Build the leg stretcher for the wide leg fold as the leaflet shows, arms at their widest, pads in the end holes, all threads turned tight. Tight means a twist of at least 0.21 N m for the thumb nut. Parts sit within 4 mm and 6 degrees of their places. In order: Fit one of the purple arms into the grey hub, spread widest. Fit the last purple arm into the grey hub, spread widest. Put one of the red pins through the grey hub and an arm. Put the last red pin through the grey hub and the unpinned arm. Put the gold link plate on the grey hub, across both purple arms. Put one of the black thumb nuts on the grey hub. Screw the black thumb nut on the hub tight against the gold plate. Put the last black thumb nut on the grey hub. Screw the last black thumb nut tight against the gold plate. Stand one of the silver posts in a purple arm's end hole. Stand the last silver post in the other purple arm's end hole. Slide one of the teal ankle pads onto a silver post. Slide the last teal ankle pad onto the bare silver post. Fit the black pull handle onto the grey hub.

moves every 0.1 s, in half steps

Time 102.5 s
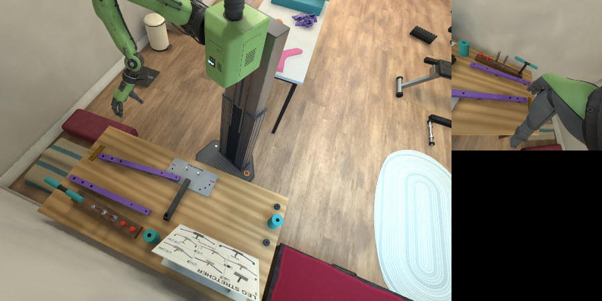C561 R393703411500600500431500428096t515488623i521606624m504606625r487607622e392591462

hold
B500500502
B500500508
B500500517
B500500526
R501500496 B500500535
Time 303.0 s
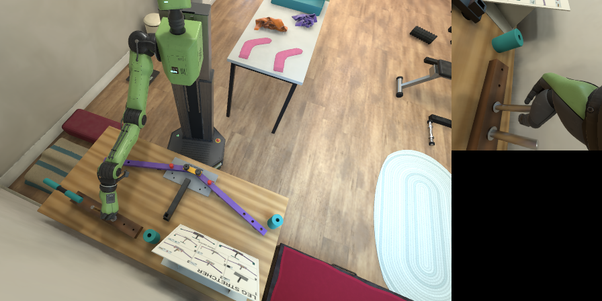C561 R374754300446579470549500413013t515527624i515567625m506543574r490540566e395716406

Rt500503500i500495500
Rt500503500i500495500
Rt500503500i500494500
Rt500503500i501494500
Rt500503500i501494500
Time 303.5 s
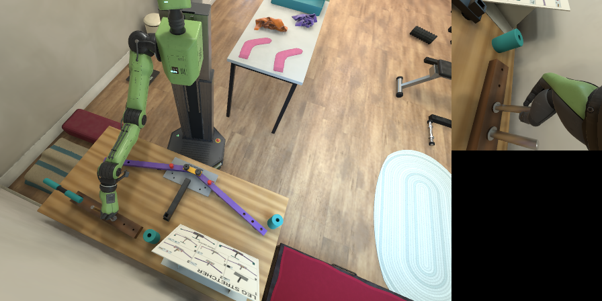C561 R374754300446579470549500413006t515531624i516560626m506543574r490540566e395716406

Rt500504500i500499499
Rt501511497i502487496m500500499r500500499
Rt502524491i504476489m500500497r500500497
R500498500t504533485i507466482
R500482500m500500497r500500497
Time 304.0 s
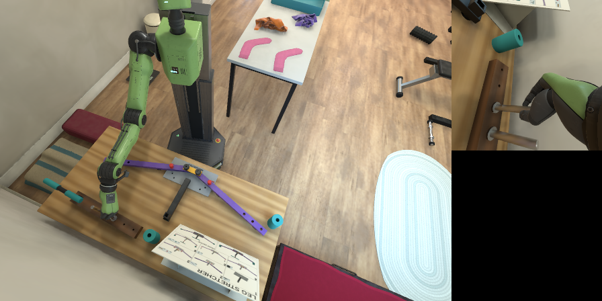C561 R374754300446579470549500413002t516533624i517557625m506544572r490540563e395716406

R500466500500502500500t504532485i506466481m500500497r500500497
R499452504m500500497
R498450513500502500500i507467482m500500497r500500497
R492454539501506497500
R483460569503510497500m500500497r500501497
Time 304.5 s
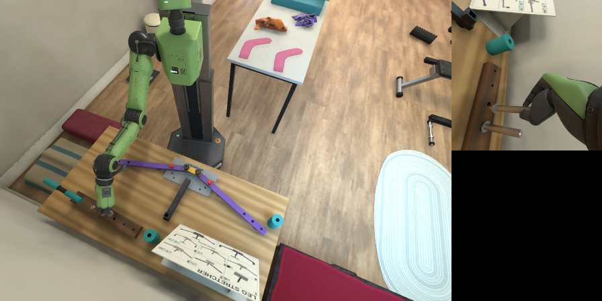C561 R373742305446580472546500411002t515534624i516557625m506544568r490540559e394718408

R471472596502512499500
R463480614501514502500
R457488622501516502500m500500497r500501498
R454490621501520502500
R453494622503522501500
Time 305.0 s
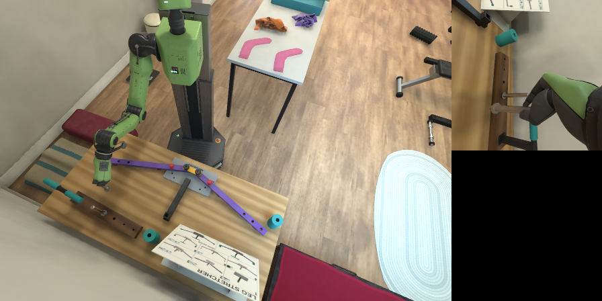C561 R363738334442579480533500406002t515534624i516557625m506544564r490542556e387732427

R451496622503524501500m500501499r500501499
R451498622500526500500
R453500622500528500500
R454506619502528499500
R458512612503528501500
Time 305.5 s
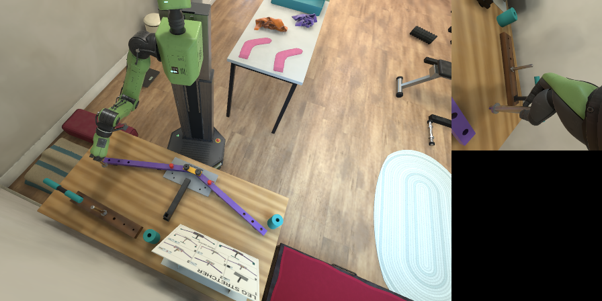C561 R351738366439579494510500401002t515534624i516557625m506545563r490543555e371737451

R464522593501522502500
R473530570501514502500
R484532541
R493530517502500499500
R499520503
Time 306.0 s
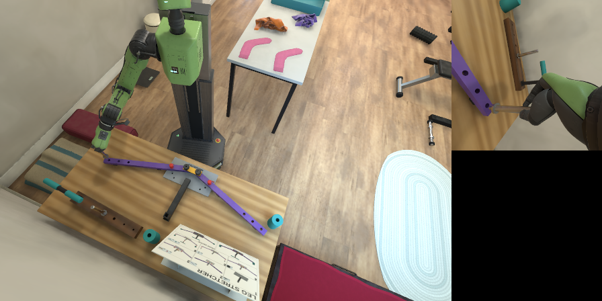C561 R346746379439579499503501400002t515534624i516557625m506545563r490543555e360734468

hold
R500502500
hold
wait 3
R503500497
R504500494497498499500
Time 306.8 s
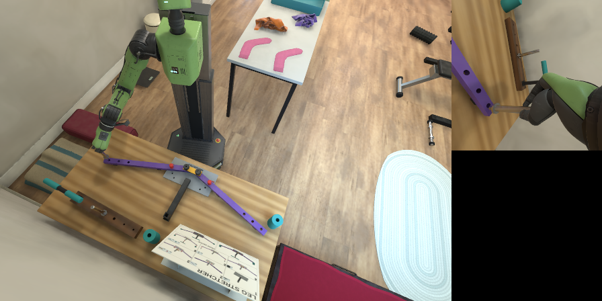C561 R346746378439579499503501400002t515534624i516557625m506545563r490543555e361735469

R503500495
R501500497
hold
hold
hold
R500504500
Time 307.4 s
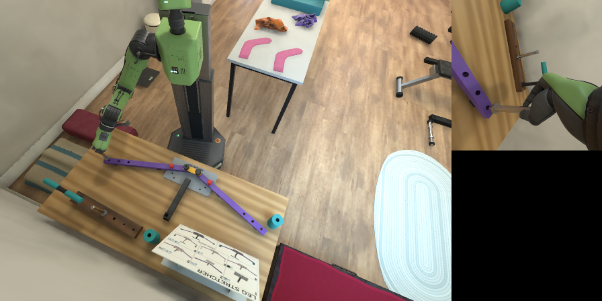C561 R347746378439579498504500400002t515534624i516557625m506545563r490543555e361735469

R500508500501498502500
R501512502501496502500
R501514502
R500516500500498500500
R500518500500496500500
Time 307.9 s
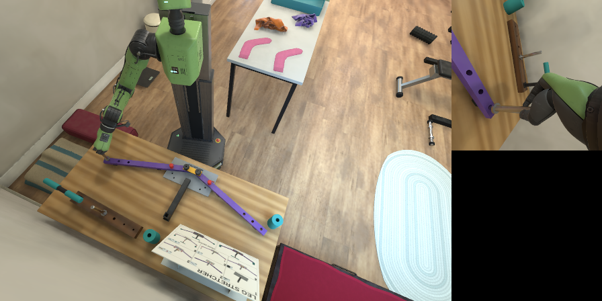C561 R347750378439579497506500400002t515534624i516557625m506545563r490543555e361735471

R503522501500496500500
R503524501500496500500
R500516500
R500506500500498500500
hold
